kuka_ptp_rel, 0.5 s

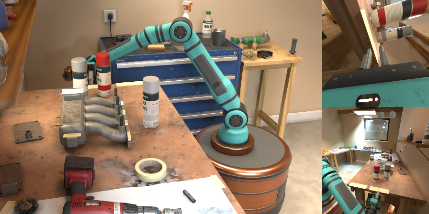R joints 16 30 89 80 101 -30, 877 -14 891, 4 100 -5, 1 5 100, 22. Base. Camera 831 1807 1614, -16 -89 -44, -99 17 2

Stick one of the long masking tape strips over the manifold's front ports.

PTP_REL {A1 -1.56, A2 0.25, A3 1.07, A4 1.68, A5 -0.28, A6 -1.21}
